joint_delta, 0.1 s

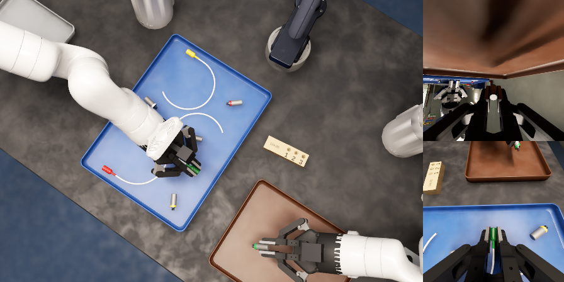R joints -27 69 -59 138 -35 -22 117, 354 -67 30, 8 66 -75, 99 -12 0, 11. L joints -28 56 -16 139 -109 48 -159, 426 165 64, 35 -77 -53, 91 41 1, 12. Camera 453 24 953, -18 -8 -98, -48 88 2

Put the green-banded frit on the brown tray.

R500500500500498501501489 L521537519510429525558488
